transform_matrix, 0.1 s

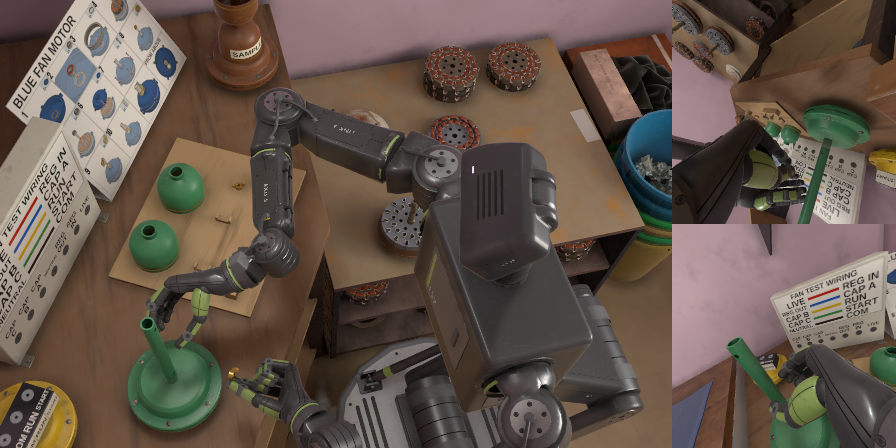R 544 -85 219, 58 64 -50, 75 -66 2, 35, tips 15 22 124, 21 71 125, 4 72 125, -12 72 121, -28 74 109. L 450 6 170, 84 -54 -3, 43 62 65, 0, tips 15 -39 125, 16 -53 126, 7 -43 68, -10 -42 60, -22 -40 55. Base. Camera 431 459 1433, -15 -48 -86, -97 25 3
right matrix: 0.318 0.751 0.579 0.544 0.393 -0.660 0.640 -0.085 0.863 0.024 -0.505 0.219; gripper: 0.035; thumb: 0.015 0.022 0.124; index: 0.021 0.071 0.125; middle: 0.004 0.072 0.125; ring: -0.012 0.072 0.121; little: -0.028 0.074 0.109
left matrix: 0.333 0.430 0.839 0.450 0.563 0.623 -0.543 0.006 -0.756 0.653 -0.035 0.170; gripper: 0.000; thumb: 0.015 -0.039 0.125; index: 0.016 -0.053 0.126; middle: 0.007 -0.043 0.068; ring: -0.010 -0.042 0.060; little: -0.022 -0.040 0.055
base: 0.000 0.000 0.000

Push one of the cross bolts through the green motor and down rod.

right matrix: 0.318 0.752 0.578 0.530 0.394 -0.659 0.641 -0.100 0.862 0.024 -0.506 0.230; index: 0.021 0.072 0.125; little: -0.027 0.074 0.109
left matrix: 0.334 0.429 0.839 0.450 0.565 0.622 -0.543 0.006 -0.755 0.655 -0.035 0.170; thumb: 0.016 -0.046 0.123; index: 0.016 -0.050 0.125; little: -0.021 -0.040 0.055
